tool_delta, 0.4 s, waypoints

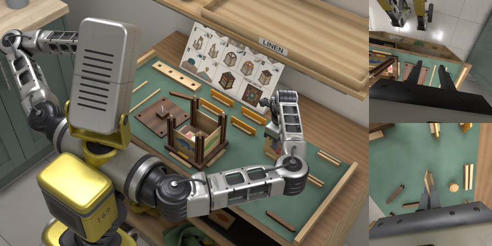R 300 1158 990, 0 100 0, 65 0 76, 3. L -250 1024 1083, 0 100 0, -75 0 66, 42. Base. Camera 1235, 0 73 69, 100 0 0

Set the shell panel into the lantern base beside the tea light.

R575466401498502553497 L500500500 B500500500
